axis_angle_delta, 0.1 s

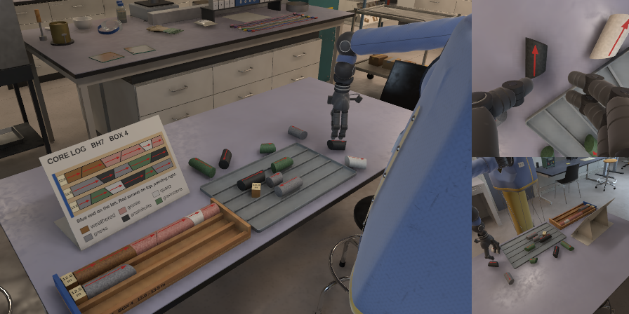R 468 -848 104, 0 1 -100, -45 89 1, 47, tips 0 -36 176, 15 34 178, -15 34 178. Base. Camera 102 650 857, 42 -75 -51, -87 -49 0

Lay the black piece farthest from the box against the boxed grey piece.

position: -0.8 -3.2 -1.5; rotation: -0.47 -0.15 -0.87 1.1; gripper: 4.8; thumb: 0.0 0.0 0.0; index: 0.0 0.0 0.0; middle: 0.0 0.0 0.0
base: 0.0 0.0 0.0
